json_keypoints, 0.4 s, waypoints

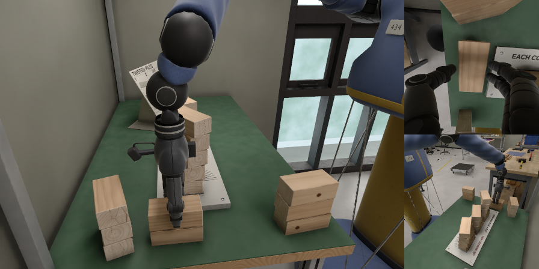R 875 87 94, -1 0 -100, -17 -99 0, 68, tips 0 -46 177, 15 45 178, -15 45 178. Base. Camera 961 539 486, -29 -86 -43, -95 32 0
{"arm": {"points": [875.9, 86.5, 214.1, 882.6, 130.1, 94.1, 867.5, 43.3, 94.1], "thumb": [0.0, -45.7, 176.9], "index": [15.2, 44.9, 178.4], "middle": [-15.2, 44.8, 178.3]}, "base": [0.0, 0.0, 0.000]}

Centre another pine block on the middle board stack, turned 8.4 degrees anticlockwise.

{"arm": {"points": [875.4, 87.5, 204.1, 880.5, 117.5, 83.8, 869.7, 55.8, 84.3], "thumb": [0.0, -37.6, 176.9], "index": [15.2, 36.1, 178.5], "middle": [-15.2, 36.9, 178.4]}, "base": [0.3, 0.7, -0.001]}
